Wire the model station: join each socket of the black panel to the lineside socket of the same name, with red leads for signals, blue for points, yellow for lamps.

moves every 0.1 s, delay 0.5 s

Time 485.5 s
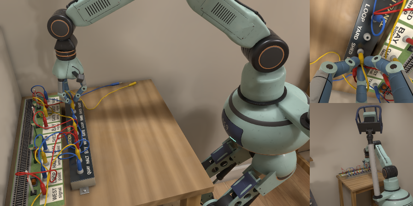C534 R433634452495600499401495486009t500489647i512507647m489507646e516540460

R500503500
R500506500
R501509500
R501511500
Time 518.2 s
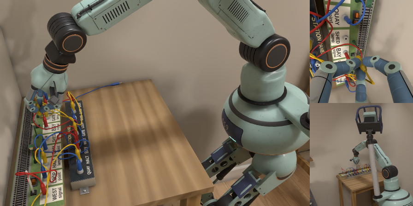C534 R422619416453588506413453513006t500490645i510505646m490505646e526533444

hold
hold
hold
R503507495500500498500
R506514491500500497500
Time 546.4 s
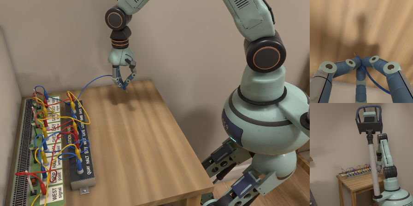C534 R471637482497600499400497498006t500490645i509504646m489505646e538518470

R475484465501507514500
R471488467501506513500
R469492471501506511500
R469497477
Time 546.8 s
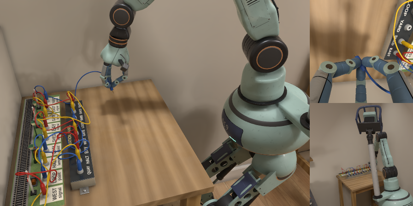C534 R463627466474597501404474510006t500490645i509504646m489505646e547513464

R472501484500501502500
R477504491500500501500
R482505494
R491503497
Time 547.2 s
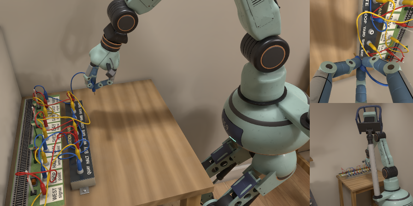C534 R451620450456589507413455519006t500490645i509504646m489506646e548513459

Rt500506497i481495489
hold
hold
R500507501
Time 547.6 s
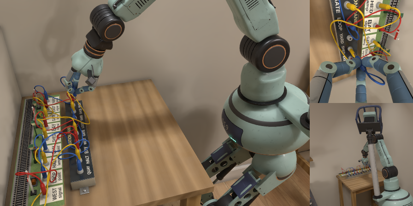C534 R439620443451587509416451521006t500490645i509504646m489506646e540518456

R500514501500500499500
R500518501m519494489
R500518501
R500517500
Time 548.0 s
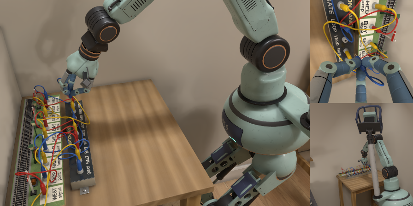C534 R437621442451587509416450521006t500490645i509504646m489505646e538520455

R500514499
R500511499
R501508499
R501504499
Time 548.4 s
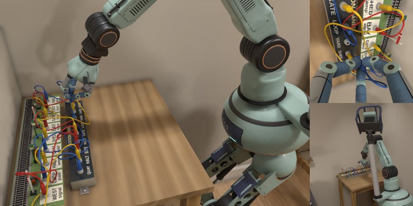C534 R437626442452587509415451521006t500490645i509505646m489506646e536522455

hold
hold
R500502500500500499500
R500505500499500498500
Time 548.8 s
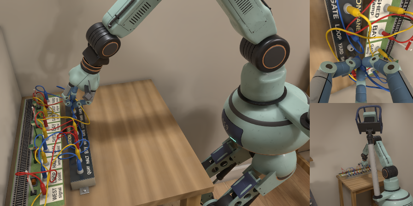C534 R437632442452587509416451521006t500490645i509504646m489506646e533524454

R499506500t500505497
R499504500
R500503500
R500502501
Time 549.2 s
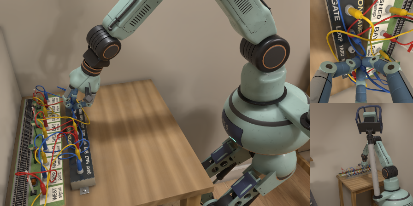C534 R437633442452587509416451521006t500490645i509505646m489506646e533524454

R499502502t500505498
R499502501t500509496i484491490m516492491
R499502500m516492490
R500502500t500509495
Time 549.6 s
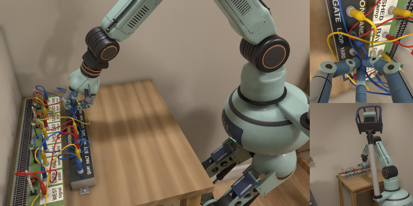C534 R437635442453588508415453522006t500490645i509504646m489505646e531525454

Ri483492490m517492490
R500501500
hold
hold
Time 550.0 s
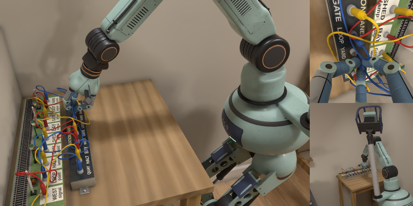C534 R437636442453588508415453522006t500490645i509504646m489505646e531526454

R500502500
R500504500
R500505500
R500506500
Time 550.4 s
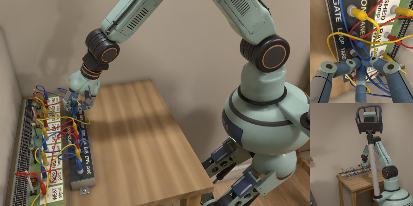C534 R437637442453588508415453522005t500490645i510504646m489505646e531526454

hold
R500503500
hold
hold
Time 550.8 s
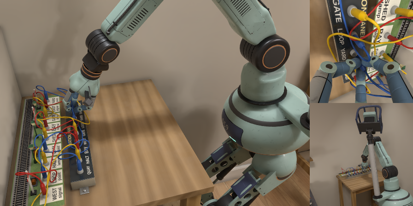C534 R437637442453588508415452522005t500491644i509504646m489505646e530526453

R500501500
R500500500500501499500t500505498i488495493m512494494
R499498501499504494500t500498501i497500498m504499498
R497496501497507489500t500493502i504504500m498502500
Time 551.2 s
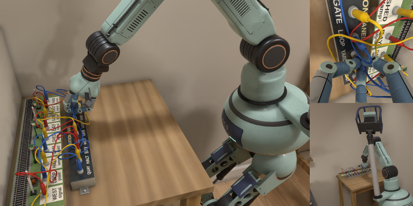C534 R437638442453588508415452522005t500491644i510504646m489505646e530527453

R497495501495508486500i505505500m497503500
R498493500495508486500t500494501i504505500m497504500
R498494500495509486500t500498501m498502501
R497495501495509486500i501501500
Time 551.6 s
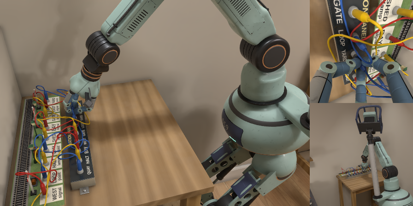C534 R437638442453588508415453522005t500491644i510503646m489505646e530527453

R497496501496508486500t500501500
R498496501496508487500
R499497500497505492500
hold
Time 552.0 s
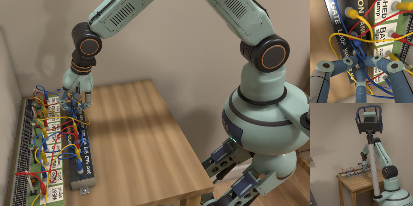C534 R436637442469595507411469533014t500484646i513507646m487507646e526530454

hold
hold
Rt500505500i496498501m505497500
R500501500
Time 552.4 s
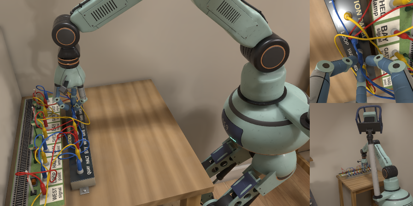C534 R436634442493600503412492547018t500483647i515509646m485509647e519538455

Rt500505500i496498500m505497500
R500501500t500501500i498499499m502499499
R500503500t500509496i488493493m512493493
R500506500t500502500i497498500m502499500
R500508500t500509496i489494494m511493494
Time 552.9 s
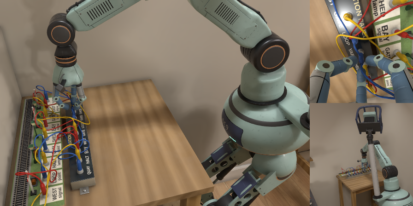C534 R436634442496600502413495548016t500484647i514508646m486508647e518539455

R500509500t500517489i479488484m522487484
R500511500t500523485i473484478m528484477
R500513500t500519488i477486482m524486481
R500515501i476486482m524486481
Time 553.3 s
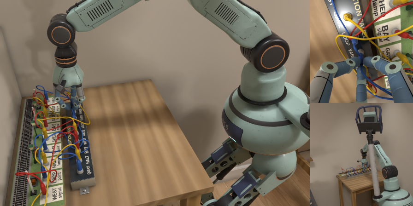C534 R436634442496600502413495548005t500490646i509506646m492505646e518539455

R500514500t500519488i476486481m525485480
R500514500t500520487i475485480m526485479
Rt500521487i474484479m527484478
Rt500522486i473484478m528484477
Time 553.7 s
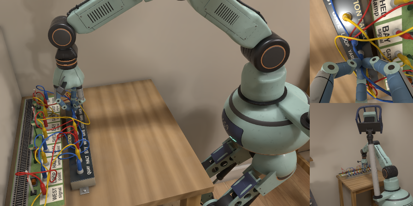C534 R436636442495600502413495548001t500492645i508505645m493504645e517540455

Rt500522485i472483477m528483476
R500513500t500522486i473484478m528483477
R500507500t500515491i479488485m521488485
R500501500t500503498i493496496m506496496
R500494500t500493501i504502501m495503501
R500489500t500492502i506503502m493504502
R500490500t500492502i506503502m493504502
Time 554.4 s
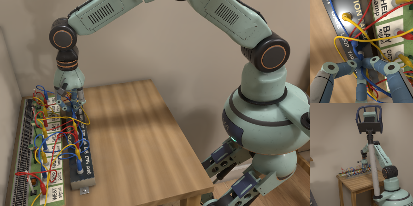C534 R436637442495600502413494548000t500493645i508505645m493504645e517540455

R500496500t500496501i504502501m496502501
Rt500499500
Rt500501500
Rt500490500i501501500m499501500
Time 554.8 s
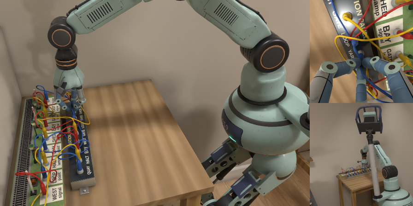C534 R436635442496600502413495548004t500489645i509505645m492505645e517539455

Rt500482500
hold
Ri501500500
hold
hold
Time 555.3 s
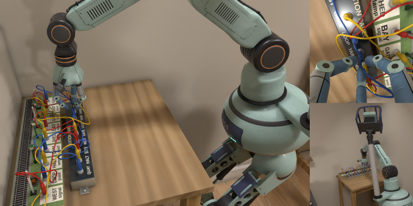C534 R436633442496600502413495548016t500484647i514508646m486508647e518539455

hold
hold
hold
hold
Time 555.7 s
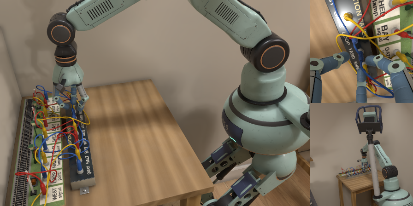C534 R436633442496600502413495548029t500467647i514509647m486509647e518539455

R501486500
R502471501
R505461502
R510458503500500499500
R520461506
R529467509499500499500
R537474511499500498500
R541481512
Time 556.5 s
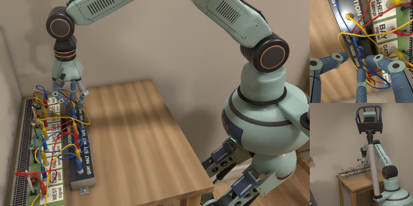C534 R436627442496600502413495548029t500466647i515508647m485509647e520536455

R542487512
R545490513500500498500
R545493514
R544494513499500498500
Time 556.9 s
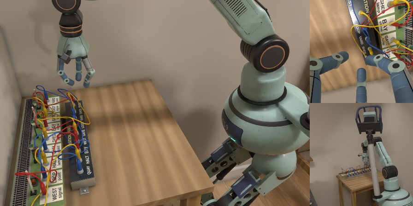C534 R444611445496600501413496548029t500466647i515508647m485509647e530526458

R541496512
R539497511
R532497509500500498500
R524498507
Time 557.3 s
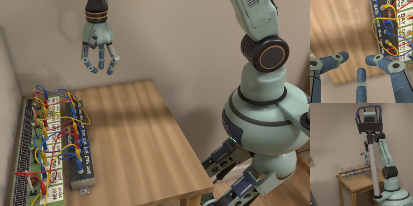C534 R463604451498600501412498548029t500466647i515508647m485509647e546514461

R512499504
hold
hold
hold
